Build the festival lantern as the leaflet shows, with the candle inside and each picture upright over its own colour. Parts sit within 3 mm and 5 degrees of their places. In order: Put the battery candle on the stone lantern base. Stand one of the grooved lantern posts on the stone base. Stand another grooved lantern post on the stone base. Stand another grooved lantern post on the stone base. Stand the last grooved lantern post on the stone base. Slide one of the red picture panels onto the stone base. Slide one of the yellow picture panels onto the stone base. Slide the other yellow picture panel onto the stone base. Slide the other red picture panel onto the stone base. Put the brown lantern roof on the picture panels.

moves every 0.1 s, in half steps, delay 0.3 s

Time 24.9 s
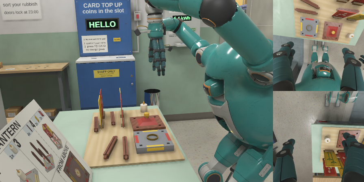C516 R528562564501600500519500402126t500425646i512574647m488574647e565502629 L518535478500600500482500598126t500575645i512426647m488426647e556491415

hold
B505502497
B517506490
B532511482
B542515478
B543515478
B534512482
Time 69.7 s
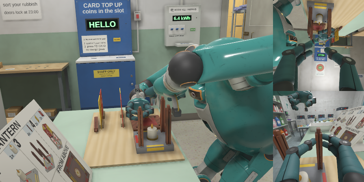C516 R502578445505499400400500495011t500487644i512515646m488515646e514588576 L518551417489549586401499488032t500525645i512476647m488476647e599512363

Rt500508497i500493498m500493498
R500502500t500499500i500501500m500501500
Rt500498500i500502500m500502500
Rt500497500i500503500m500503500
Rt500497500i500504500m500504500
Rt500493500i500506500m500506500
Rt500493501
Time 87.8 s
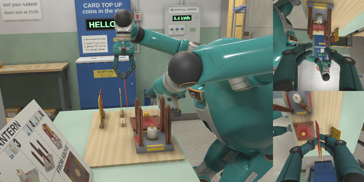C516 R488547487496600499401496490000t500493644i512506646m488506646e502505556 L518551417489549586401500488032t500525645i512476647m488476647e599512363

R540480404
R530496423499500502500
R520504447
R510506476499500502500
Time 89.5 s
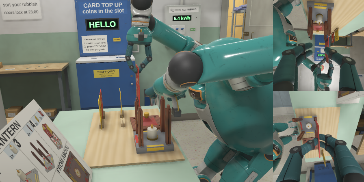C516 R500540455491600498401491490000t500493644i512506646m488506646e510498528 L518551417489549586401500488032t500525645i512476647m488476647e599512363

hold
hold
hold
hold
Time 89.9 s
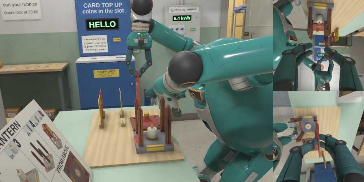C516 R500543455491600498401491490000t500493644i512506646m488506646e509500529 L518551417489549586401500488032t500525645i512476647m488476647e599512363

R500520500
R498542499e490514506
R498562499e487522504
R498574499e483530507
R500580500
R500576500
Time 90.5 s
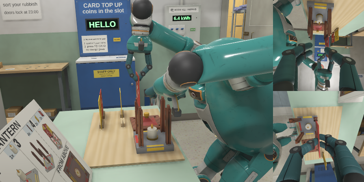C516 R500549455491600498401491490000t500493644i512506646m488506646e507502530 L518551417489549586401499488032t500525645i512476647m488476647e599512363

R500572500
R500560500
R500546500
R500532500
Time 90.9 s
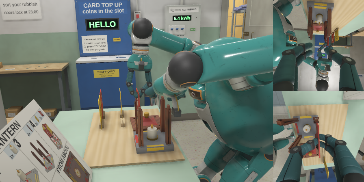C516 R500566455491600498401491490000t500493644i512506646m488506646e504511530 L518551417489549586401500488032t500525645i512476647m488476647e599512363

R500522500
R497518501
hold
R500504500
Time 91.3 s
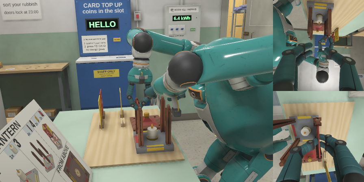C516 R500575455491600498401491490000t500493644i512506646m488506646e502515530 L518551417489549586401500488032t500525645i512476647m488476647e599512363

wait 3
Rt500516492i500486494m500486494
R500502500t500499500i500499500m500499500
Rt500499500i500501500m500501500
Rt500498500i500503500m500503500
Rt500497499i500504499m500504499
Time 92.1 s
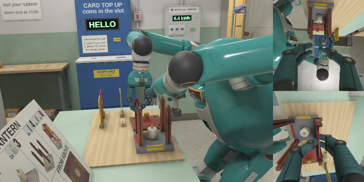C516 R500576455491600498401491490000t500493645i512507647m488507646e502516530 L518551417489549586401500488032t500525645i512476647m488476647e599512363

Rt500492500i500508500m500508500
Rt500491500i500509500m500509500
Ri500506500
Ri500503500m500503500
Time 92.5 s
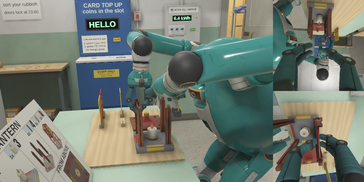C516 R500577455491600498401491490004t500489645i512510646m488510646e502516530 L518551417489549586401500488032t500525645i512476647m488476647e599512363

hold
hold
hold
R500476500t500500501
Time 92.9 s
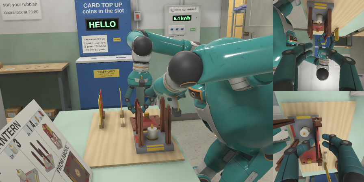C516 R500577455491600498401491490020t500481645i512517646m488518646e502516530 L518551417489549586401500488032t500525645i512476647m488476647e599512363

R498450504e509468505
R484434519
R465434538501500498500
R439450566
R419474589502500496500
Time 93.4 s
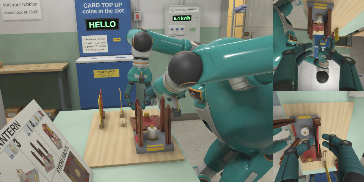C516 R500570456491600498401491490020t500481646i512517646m488518646e503511532 L518551417489549586401500488032t500525645i512476647m488476647e599512363

R409496599500500496500
R407510598500500496500e487516581
R408518596502500496500e493514571
R411522594502500496500
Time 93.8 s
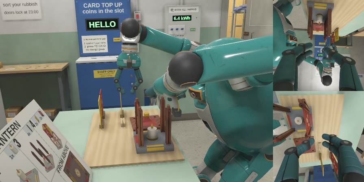C516 R485561471493600499401493490020t500481646i512517646m488518646e500511548 L518551417489549586401499488032t500525645i512476647m488476647e599512363

R419534587502500496500
R429540576502500496500
R447534556501500498500
R466524536
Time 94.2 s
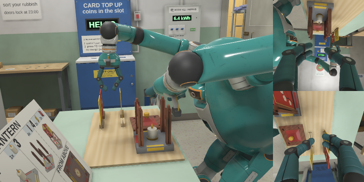C516 R466565492496600499401496490020t500481646i512517646m488518646e499515562 L518551417489549586401499488032t500525645i512476647m488476647e599511363

R484514519500500500500
hold
R500500500
hold
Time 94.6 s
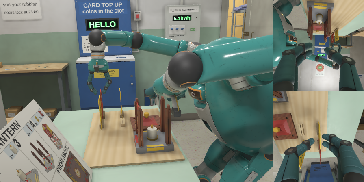C516 R456572503498600499401498490020t500481646i512517646m488518646e498520566 L518551417489549586401500488032t500525645i512476647m488476647e599511363

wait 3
R498516499
R498530499
R498536499
R498532499t500505500i500496500m500496500
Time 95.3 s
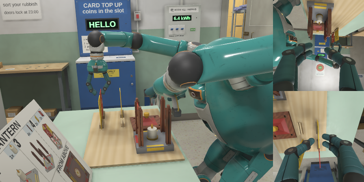C516 R455572504498600499401498490020t500481646i512517646m488518646e498520566 L518551417489549586401500488032t500525645i512476647m488476647e599511363

R500530500t500506500
R499526502t500506500i500495500m500495500
R500514500t500506500i500495500m500495500
R500504500t500506500i500495500m500495500e502492501
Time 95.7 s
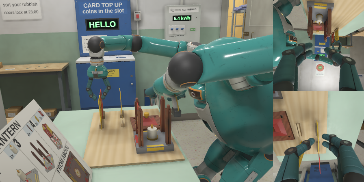C516 R455580503498600499401498490016t500483646i512516646m488516646e497524566 L518551417489549586401500488032t500525645i512476647m488476647e599511363

Rt500506500i500495500m500495500e502492501
Rt500505500i500495500m500495500
Rt500501500i500498500m500495500
Rt500508496i500495497m500495497
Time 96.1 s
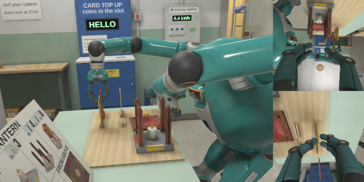C516 R455582504498600499401498490003t500491646i512510647m488510647e497524566 L518551417489549586401500488032t500525645i512476647m488476647e599512363

R500496500t500520489i500486493m500486493
R500476500t500530479i500477487m500478487
R508450497500498500500t500532478i500475486m500476486
R533432492500486500500m500475486
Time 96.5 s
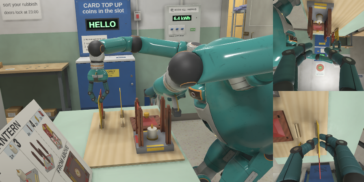C516 R455582504498600499401498490000t500493646i512508646m488508646e497524566 L518551417489549586401500488032t500525645i512476647m488476647e599511363

R562422485500470500500t500530479
R583416478498460499500
R593412472498456499500e515454506
R595418459498450499500e514452487
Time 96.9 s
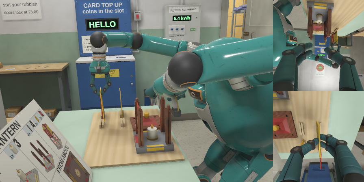C516 R462569502498600499402498479000t500494645i512508646m488508646e499518568 L518551417489549586401500488032t500525645i512476647m488476647e599511363

R595424446498444499500e510460471
R592432430498440499500e507468452
R589440420498436499500e507470434
R587444414497434501500e511470422
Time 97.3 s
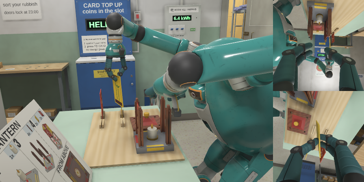C516 R482550493498600496417496444000t500494645i512508646m488508646e502508566 L518551417489549586401499488032t500525645i512476647m488476647e599512363

R586446411497434501500e515472418
R577458402497434501500e519480406
R566472394496434503500e523488397
R551492391495440502500e526498397
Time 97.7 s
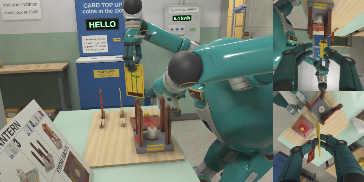C516 R502538475500600494454495411000t500494645i512508646m488508646e504501549 L518551417489549586401500488032t500525645i512476647m488476647e599512363

R537504398495448502500
R523508420496462503500
R514506446496474503500
R507502474497486501500
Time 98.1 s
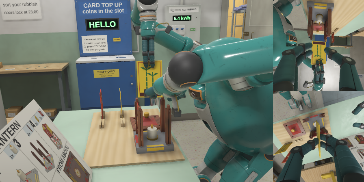C516 R513535452502600492497492400000t500494645i512508646m488508646e510500527 L518551417489549586401500488032t500525645i512476647m488476647e599512363

R502500492
hold
hold
hold
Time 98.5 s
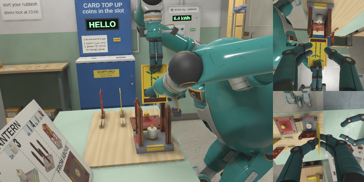C516 R515535444502600491510490401000t500494645i512508646m488508646e512501520 L518551417489549586401500488032t500525645i512476647m488476647e599512363

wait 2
R497510501
R495518502502498501500
R495522502
R500522500
R500522500
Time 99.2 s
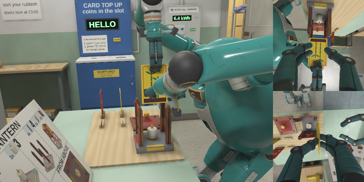C516 R515537444502600491510490401000t500494645i512508646m488508646e512502520 L518551417489549586401500488032t500525645i512476647m488476647e599512363

R500520500t500529480i500475486
R500512500
hold
hold
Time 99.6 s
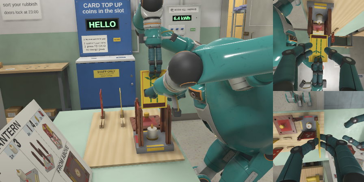C516 R514541444502600491511491401000t500494645i512508646m488508646e510505521 L518551417489549586401500488032t500525645i512476647m488476647e599512363

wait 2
R500522500
R500544500
R498562499e485526512
R498572499
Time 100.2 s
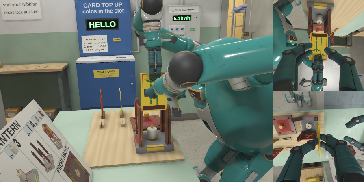C516 R514543444502600491511491401000t500494645i512508646m488508646e509506521 L518551417489549586401500488032t500525645i512476647m488476647e599512363

R498578499
R500580500
R500572500
R500562500
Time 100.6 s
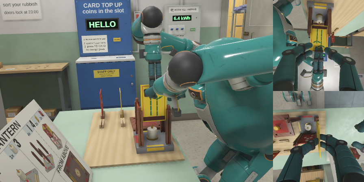C516 R514557444502600491511491401000t500494645i512508646m488508646e506513522 L518551417489549586401500488032t500525645i512476647m488476647e599512363

R500544500
R500530500499500502500
R500522500
R500518500e499500502
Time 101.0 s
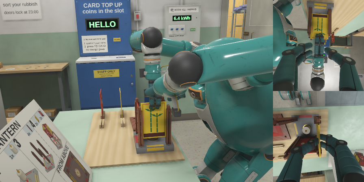C516 R514572444502600491511491401000t500494645i512508646m488508646e503521523 L518551417489549586401500488032t500525645i512476647m488476647e599512363

R500510500e499502502
Re499502502
hold
hold
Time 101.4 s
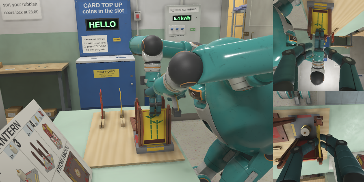C516 R515576444501600491511491401000t500494645i512508646m488508646e503522523 L518551417489549586401500488032t500525645i512476647m488476647e599512363

hold
Rt500516492i500487494m500486494
Rt500501500i500499500m500499500
Rt500499500i500501500m500501500
Rt500498500i500502500m500503500
Rt500497499i500503499m500503499
Rt500491500i500508500m500508500
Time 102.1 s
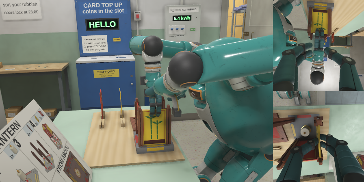C516 R515576444501600491511491401000t500492645i512509646m488509647e503522523 L518551417489549586401500488032t500525645i512476647m488476647e599512363

Rt500489500i500509500
R500500500t500492500i500505500
Ri500502500
Rt500499500
